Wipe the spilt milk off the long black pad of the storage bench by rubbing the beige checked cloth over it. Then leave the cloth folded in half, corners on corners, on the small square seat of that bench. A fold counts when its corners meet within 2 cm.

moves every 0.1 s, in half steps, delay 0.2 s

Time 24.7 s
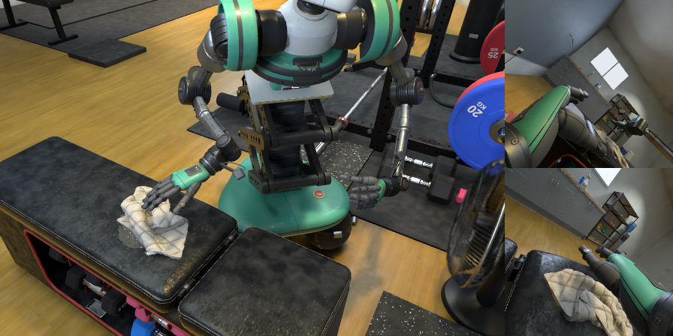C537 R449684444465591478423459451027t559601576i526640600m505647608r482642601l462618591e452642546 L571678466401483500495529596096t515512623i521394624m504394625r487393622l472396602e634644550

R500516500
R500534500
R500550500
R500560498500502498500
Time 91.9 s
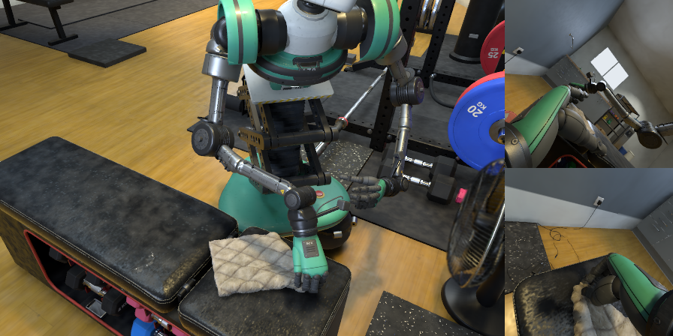C537 R539700395507600504513503401000t514535625i522550626m503549625r488547622l472549610e473648478 L571678466401483500495529596096t515512623i521394624m504394625r487393622l472396602e634644550

hold
hold
hold
hold
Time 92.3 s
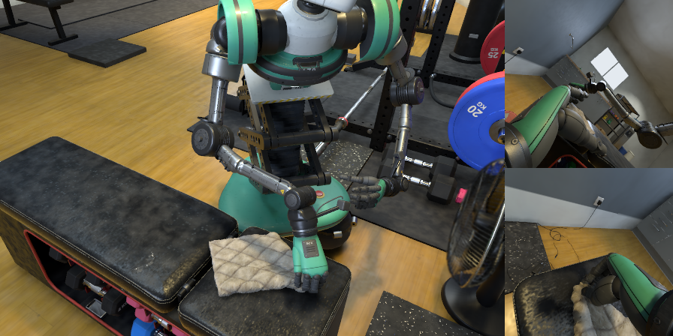C537 R539700395507600504513503401000t514535625i522550626m503549625r488547622l472549610e473648478 L571678466401483500495529596096t515512623i521394624m504394625r487393622l472396602e634644550

hold
hold
hold
hold
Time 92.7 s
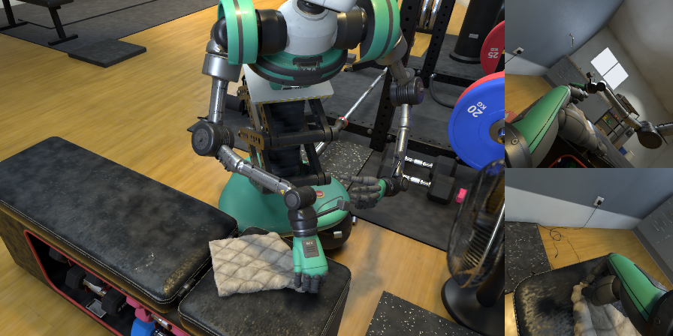C537 R539700395507600504513503401000t514535625i522550626m503549625r488547622l472549610e473648478 L571678466401483500495529596096t515512623i521394624m504394625r487393622l472396602e634644550

hold
hold
hold
hold
